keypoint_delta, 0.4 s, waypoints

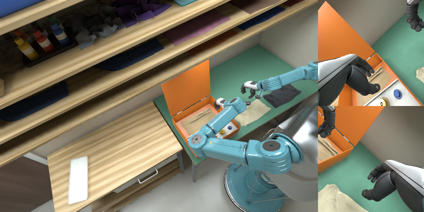R 415 1009 695, 1 100 -1, -50 2 87, 34, tips 15 23 124, 21 72 125, 4 72 125. L 235 1010 592, 1 100 -1, 49 -2 -87, 34, tips 15 -22 124, 21 -72 125, 4 -71 125. Base. Camera 1178, -13 83 55, 99 16 0

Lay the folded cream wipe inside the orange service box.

R500500500t500500500i500500500m500499500 L500500500t500500500i500500499m500500500 B501402501
